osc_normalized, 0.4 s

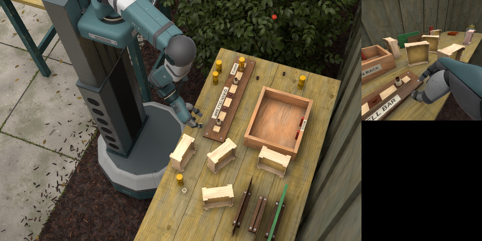R 408 -106 56, 61 29 -74, 43 -90 0, 19, tips 15 23 124, 15 71 125, 7 44 74. Camera 800 -906 1662, -25 42 -87, 92 39 -8

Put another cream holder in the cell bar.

[-0.141, -0.045, -0.100, 0.099, -0.249, -0.194, 0.60, 0.000, 0.000, 0.000, 0.000, 0.000, 0.000, 0.000, 0.000, 0.000]
